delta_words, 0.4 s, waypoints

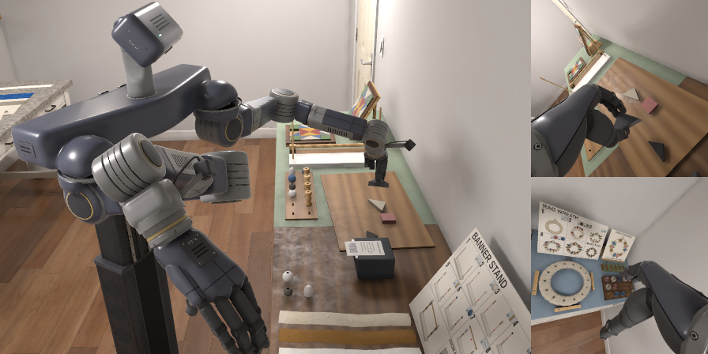R -73 471 502, 3 100 -2, 80 -3 -60, 96, tips 15 -12 123, 21 106 124, 4 106 125, -13 107 122, -28 104 102. L 346 792 1496, -1 100 0, -28 0 -96, 23, tips 14 -28 124, 24 -66 125, 6 -66 125, -10 -43 56, -22 -42 51. Base. Camera 1009, -2 46 89, 100 4 0

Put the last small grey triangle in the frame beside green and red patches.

R right 0t500500500 L right 43 up 53 away 27 cw 24 close 15t501489497i499506498m500505498r500500500l500500500 B500500500
